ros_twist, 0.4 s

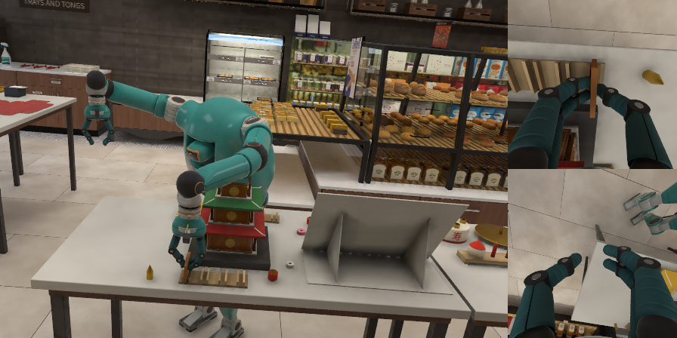R 473 -232 213, 0 0 -100, -85 53 0, 31, tips 0 -24 145, 12 23 146, -12 24 146. L 634 460 49, -1 0 -100, 63 -78 0, 3, tips 0 12 145, 12 -9 146, -12 -8 146. Base. Camera 1332 1192 678, -75 -57 -32, -63 78 8

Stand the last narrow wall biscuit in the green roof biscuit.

right_twist: {linear: {x: 0.000, y: 0.000, z: 0.000}, angular: {x: 0.00, y: 0.00, z: 0.00}}
right_gripper: {position: 0.031}
right_thumb: {thumb_x: 0.000, thumb_y: 0.000, thumb_z: 0.000}
right_index: {index_x: 0.000, index_y: 0.000, index_z: 0.000}
right_middle: {middle_x: 0.000, middle_y: 0.000, middle_z: 0.000}
left_twist: {linear: {x: 0.000, y: 0.000, z: 0.068}, angular: {x: 0.00, y: 0.00, z: 0.00}}
left_gripper: {position: 0.000}
left_thumb: {thumb_x: 0.000, thumb_y: 0.000, thumb_z: 0.000}
left_index: {index_x: 0.000, index_y: 0.000, index_z: 0.000}
left_middle: {middle_x: 0.000, middle_y: 0.000, middle_z: 0.000}
cmd_vel: {linear: {x: 0.000, y: 0.000}, angular: {z: 0.000}}
